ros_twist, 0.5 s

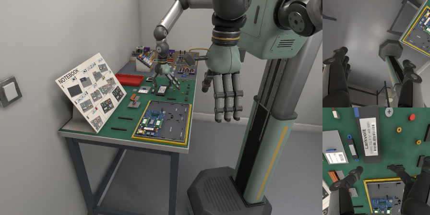R 415 -347 72, 0 0 -100, -93 36 0, 63, tips 0 -41 145, 23 102 129, 0 40 147, -23 101 131. L 396 361 359, 0 0 -100, 1 -100 0, 126, tips 0 76 145, 23 -74 147, 0 -74 147, -23 -74 147. Base. Camera 615 798 620, -14 -84 -52, -99 17 0

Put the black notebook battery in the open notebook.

right_twist: {linear: {x: -0.032, y: -0.144, z: -0.044}, angular: {x: 0.00, y: 0.00, z: 0.00}}
right_gripper: {position: 0.064}
right_thumb: {thumb_x: 0.000, thumb_y: 0.000, thumb_z: 0.000}
right_index: {index_x: 0.000, index_y: 0.000, index_z: 0.000}
right_middle: {middle_x: 0.000, middle_y: 0.000, middle_z: 0.000}
right_ring: {ring_x: 0.000, ring_y: 0.000, ring_z: 0.000}
left_twist: {linear: {x: -0.001, y: -0.002, z: 0.001}, angular: {x: 0.00, y: 0.00, z: 0.00}}
left_gripper: {position: 0.126}
left_thumb: {thumb_x: 0.000, thumb_y: 0.000, thumb_z: 0.000}
left_index: {index_x: 0.000, index_y: 0.000, index_z: 0.000}
left_middle: {middle_x: 0.000, middle_y: 0.000, middle_z: 0.000}
left_ring: {ring_x: 0.000, ring_y: 0.000, ring_z: 0.000}
cmd_vel: {linear: {x: 0.000, y: 0.000}, angular: {z: 0.000}}
